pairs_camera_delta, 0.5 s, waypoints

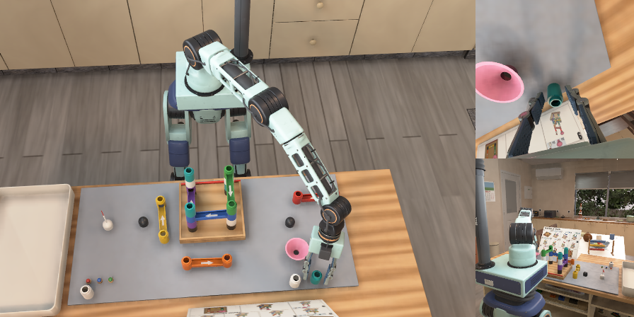R 250 369 1556, -10 79 60, 97 21 -12, 53. Base. Camera 1541, 1 -55 -83

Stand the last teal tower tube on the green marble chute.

position x=+0 y=+0 z=+0 grip=-42 | base forward=+0 left=+0 turn_left=+0.0
